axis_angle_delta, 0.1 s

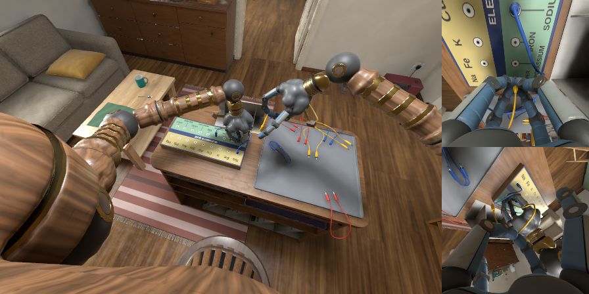R 655 11 270, -1 58 -82, -1 82 58, 0, tips 0 -7 163, 116 0 177, 0 8 163, -127 0 173. L 647 99 71, -1 -20 -98, 70 70 -15, 5, tips 0 11 178, 11 0 178, 1 -14 178, -14 0 178. Base. Camera 105 22 811, 52 17 -83, 31 -95 0

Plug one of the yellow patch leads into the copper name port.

right position: 0.0 0.0 0.0; thumb: 0.0 0.6 -0.5; index: 0.0 0.0 0.0; middle: 0.0 -1.0 -0.7; ring: -0.2 0.0 -0.1
left position: 0.0 0.0 -0.9; rotation: 0.84 0.46 -0.28 0.1; gripper: 0.0; thumb: 0.0 -2.5 -1.8; index: -3.6 0.0 -2.9; middle: -0.1 3.6 -2.8; ring: 3.6 0.0 -2.8
base: 0.0 0.0 0.0
